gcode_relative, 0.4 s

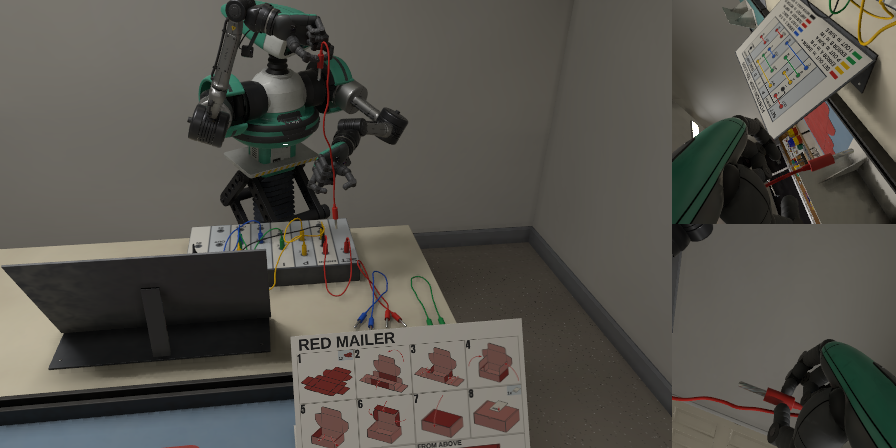R 585 -216 625, 90 1 -44, 0 100 1, 2, tips 18 34 106, 19 57 108, 7 45 62, -10 43 56, -22 42 51. L 604 -194 303, 87 -29 -40, 34 94 6, 25, tips 16 -19 106, 16 -74 108, 6 -43 74, -10 -40 66, -22 -39 60. Base. Camera 1641 -987 924, -70 53 -48, 61 80 0

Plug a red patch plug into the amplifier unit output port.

T1 G91 G1 X0.0 Y0.0 Z0.0 A0.0 B0.0 C0.0 S0.0
T2 G91 G1 X11.4 Y-10.2 Z-28.0 A0.7 B1.1 C0.5 S19.4
T2 M100 (thumb) 0.9 -1.3 -0.5
T2 M100 (index) 0.6 2.2 0.0
T2 M100 (middle) 0.0 0.4 -0.4
T2 M100 (ring) 0.1 -0.1 0.2
T2 M100 (little) 0.0 -0.3 0.0
